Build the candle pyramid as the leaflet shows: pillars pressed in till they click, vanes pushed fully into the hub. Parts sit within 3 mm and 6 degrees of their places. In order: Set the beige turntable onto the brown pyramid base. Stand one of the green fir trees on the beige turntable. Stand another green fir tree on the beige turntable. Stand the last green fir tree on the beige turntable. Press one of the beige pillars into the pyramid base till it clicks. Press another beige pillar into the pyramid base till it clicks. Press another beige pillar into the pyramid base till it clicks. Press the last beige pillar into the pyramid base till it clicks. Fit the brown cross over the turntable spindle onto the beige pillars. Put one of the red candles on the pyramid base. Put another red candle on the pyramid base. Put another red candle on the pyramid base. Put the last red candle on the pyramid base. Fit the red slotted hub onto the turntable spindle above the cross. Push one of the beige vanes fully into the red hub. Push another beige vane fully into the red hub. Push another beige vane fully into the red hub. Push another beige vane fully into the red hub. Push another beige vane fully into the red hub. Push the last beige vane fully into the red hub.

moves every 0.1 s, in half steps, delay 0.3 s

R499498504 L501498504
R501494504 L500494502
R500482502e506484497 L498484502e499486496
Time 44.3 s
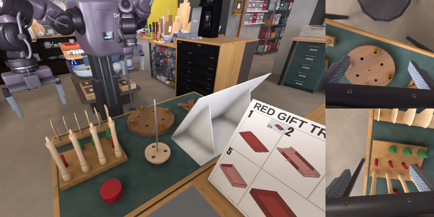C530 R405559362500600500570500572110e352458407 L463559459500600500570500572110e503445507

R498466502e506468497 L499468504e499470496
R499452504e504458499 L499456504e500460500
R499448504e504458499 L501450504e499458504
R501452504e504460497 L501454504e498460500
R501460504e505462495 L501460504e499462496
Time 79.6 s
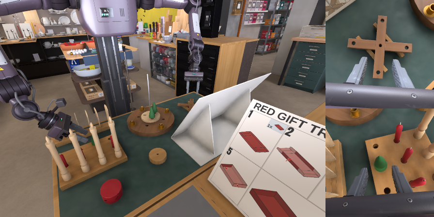C530 R423601376562575526539500408044e350487397 L546599469490586451402500521047e550479551

R520524511
R514518510
R507508505
hold
hold
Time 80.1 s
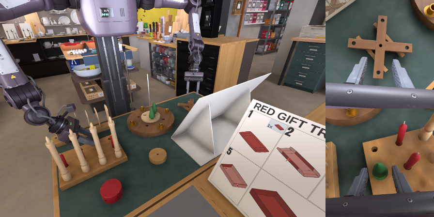C530 R429608378561574526539500408044e356493396 L546599469490586451402500521047e550479551

R500500502500500500460
R500500502500500500460
R498498502500500500460
hold
R498498500500500498468
hold
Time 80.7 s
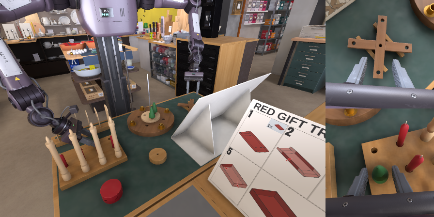C530 R430609379561575526539500408039e356493395 L546599469490586451402500521047e550479551

hold
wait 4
R498482502
R503464504
R516458514500500502500
R535460527500502502500
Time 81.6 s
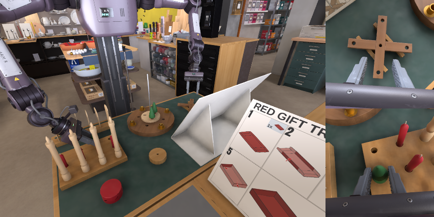C530 R430608379562574526539500408030e355492396 L546599469490586451402500521047e550479551

R553464540500504502500
R567468552500506502500e511492492
R572472562498506502500
R569476566498508500500
R565482569500508500500
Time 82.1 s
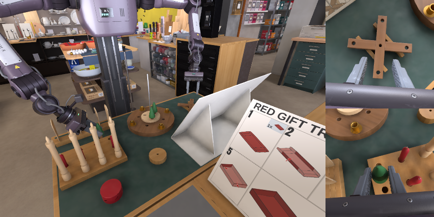C530 R439598385561575524537500407030e353487395 L546599469490586451402500521047e550479551

R562486573500508500500
R559490578500510500500
R557492578500512500500
R558494576500510498500e545526493
R560496572499510496500
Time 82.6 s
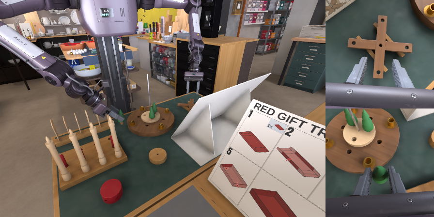C530 R457593402562576520530500405030e357490394 L546599469490586451402500521047e550479551

R557504566501508496500
R549512553501506496500
R529520530500504498500
R510524513
R499516504
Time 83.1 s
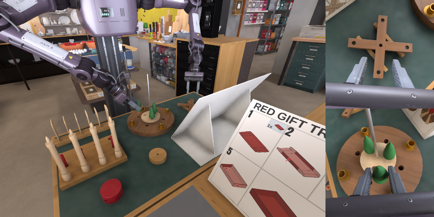C530 R474593422565575514521500402030e369498393 L546599469490586451402500521047e550479551

hold
hold
hold
R498500500
R498504500
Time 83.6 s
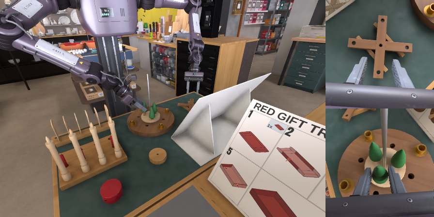C530 R478597426566574513519500402030e374503394 L546599469490586451402500521047e550479551

R498506500
R498508500
R498510500500502500500
R498510500
R496510501
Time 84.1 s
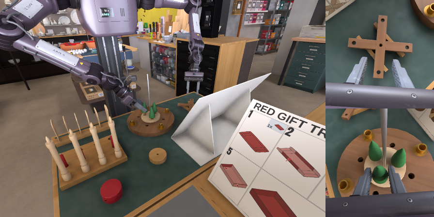C530 R479598426566574513519500402030e374503394 L546599469490586451402500521047e550479551

R496510501
R498510500
R498508500
hold
hold
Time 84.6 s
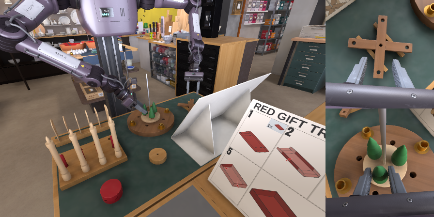C530 R479601426566574512518500402030e375505395 L546599469490586450402500521047e550479551

R498502500
R498496500
R498490500
R496488501
R496492501
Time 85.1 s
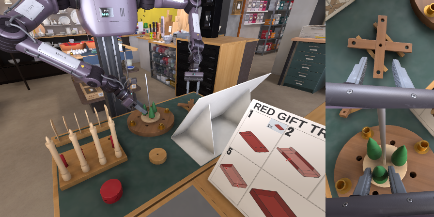C530 R479601426566574512518500402030e375505395 L546599469490586451402500521047e550479551

hold
hold
R498498500
hold
R498494500
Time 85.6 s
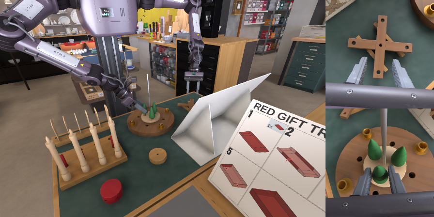C530 R479600426566574512518500402030e375504394 L546599469490586451402500521047e550479551

R496490501500498498500
hold
R498502500
R498508500
R498510502
R498510502
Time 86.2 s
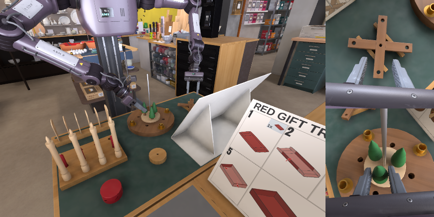C530 R479599426566574513519500402030e374504394 L546599469490586451402500521047e550479551

R498510500
R498508500
hold
hold
hold
